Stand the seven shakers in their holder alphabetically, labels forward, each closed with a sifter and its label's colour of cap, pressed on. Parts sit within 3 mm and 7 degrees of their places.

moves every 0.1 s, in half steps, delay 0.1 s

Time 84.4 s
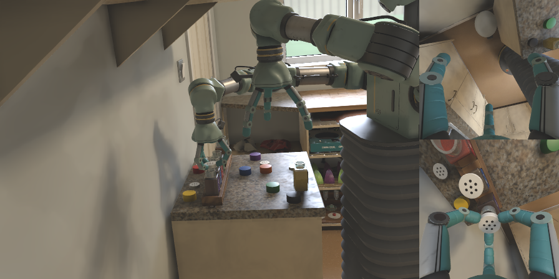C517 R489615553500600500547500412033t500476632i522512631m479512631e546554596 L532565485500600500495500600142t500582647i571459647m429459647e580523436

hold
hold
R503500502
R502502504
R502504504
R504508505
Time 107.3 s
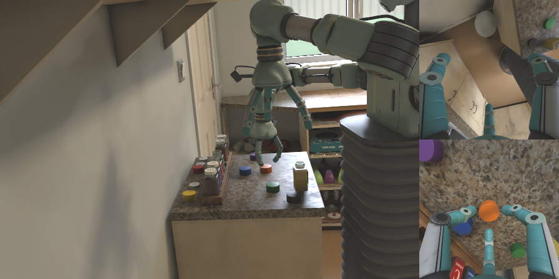C517 R539632608500600500547500412054t500465647i530517647m470517647e576565668 L532565485500600500495500600142t500582647i571459647m429459647e580523436

R503510499t500501500i499500500m501499500
R503522499t500505499i494497499m506497499
R503536499t500501500i499500500m501500500
R502538501
R503528499
hold
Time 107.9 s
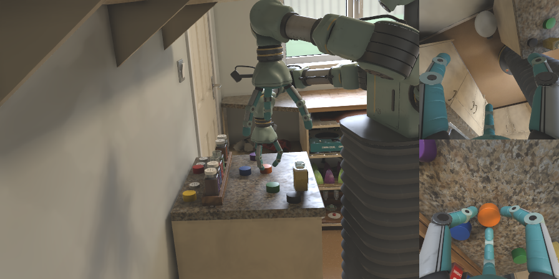C517 R539638608500600500547500412050t500467647i529517646m472517647e576568668 L532565485500600500495500600142t500582647i571459647m429459647e580523436

hold
R503498499
hold
Rt500505500i496498500m504498500
Rm504497500
Rt500505500i496497500m504497500
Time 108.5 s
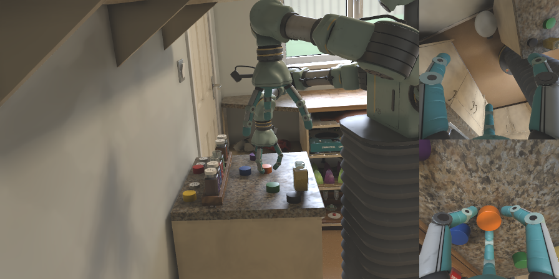C517 R539639608500600500547500412045t500470647i527516647m474516647e575569668 L532565485500600500495500600142t500582647i571459647m429459647e580523436

Rt500505500i496497500m504497500
Rt500501500i499499500m501500500
Rt500510496i488493495m513493495
Rt500520491i476486487m525486487
Rt500527486i467481479m533481479
R499494502t500526487m531481480
